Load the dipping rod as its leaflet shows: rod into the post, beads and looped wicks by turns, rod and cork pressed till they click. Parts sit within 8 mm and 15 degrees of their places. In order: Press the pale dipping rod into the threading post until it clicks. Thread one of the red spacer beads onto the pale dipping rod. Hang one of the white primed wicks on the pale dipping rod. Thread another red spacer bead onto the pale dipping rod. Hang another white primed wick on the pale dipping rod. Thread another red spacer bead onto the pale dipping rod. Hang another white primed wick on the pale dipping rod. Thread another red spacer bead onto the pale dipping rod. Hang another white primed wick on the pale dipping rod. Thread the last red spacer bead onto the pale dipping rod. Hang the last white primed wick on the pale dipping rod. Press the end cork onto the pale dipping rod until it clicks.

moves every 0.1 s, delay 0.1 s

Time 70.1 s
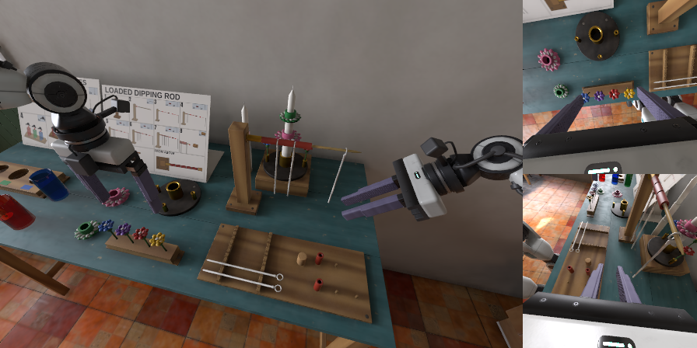C543 R548606324431571516523500597032e625552246 L425601326500600500598500479128e379510271

R481517460
R482518460
R482520461
R484521466
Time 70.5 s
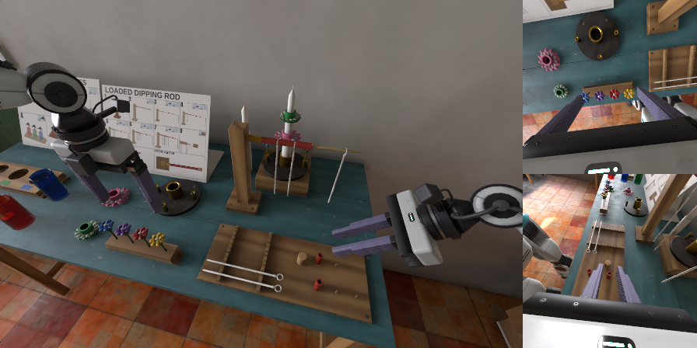C543 R540614306431570516523500597032e630554236 L425601326500600500598500479128e379510271

R486522473
R489521482e500503498
R493519490
R496513496
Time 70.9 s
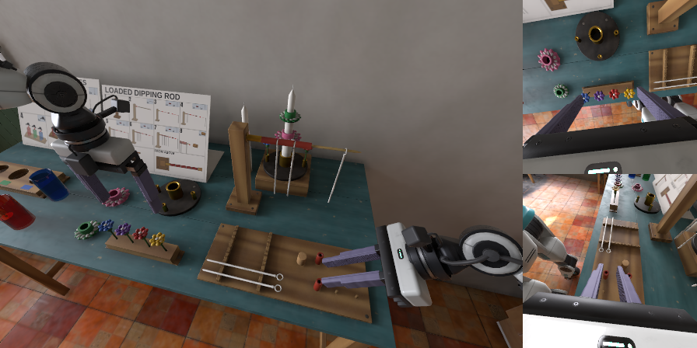C543 R535623296431570516523500597032e631556232 L425601326500600500598500479128e379510271

R498509498500500499500
R499504499
hold
R500501500
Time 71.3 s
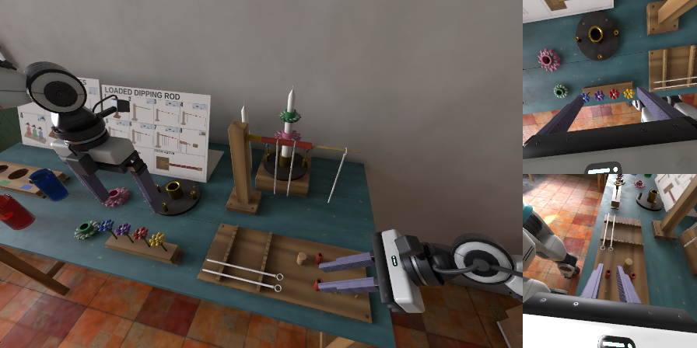C543 R534626295431571516522500597032e630557232 L425601326500600500598500479128e379510271

hold
hold
hold
R498510501
R496520501
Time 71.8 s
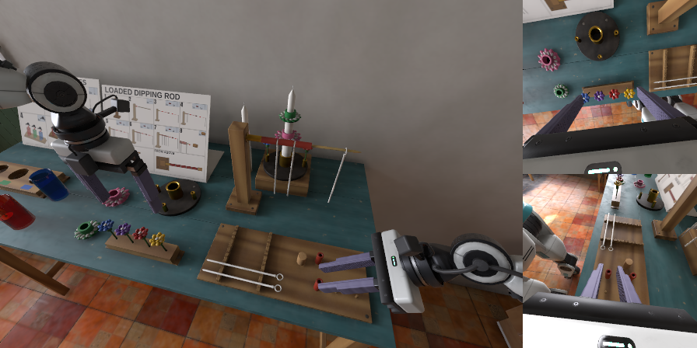C543 R534626295431571516522500597032e630557232 L425601326500600500598500479128e379510271

R497521501
R498516501
R499510500
hold
